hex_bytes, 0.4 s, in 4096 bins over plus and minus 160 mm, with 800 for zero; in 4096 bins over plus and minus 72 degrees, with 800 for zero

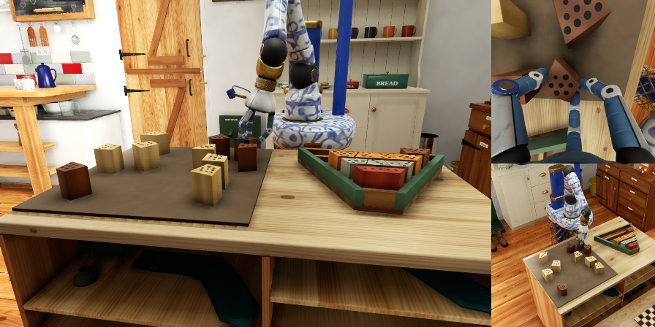R 14 214 907, -25 97 1, 59 14 80, 38, tips 0 -50 146, 12 10 148, -12 10 148. Base. Camera 285, -1 30 95, 100 2 0

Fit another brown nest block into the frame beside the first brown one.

7598096AC8087F97E4D738008187FE7FE7CE7F28037CF7F3800800800
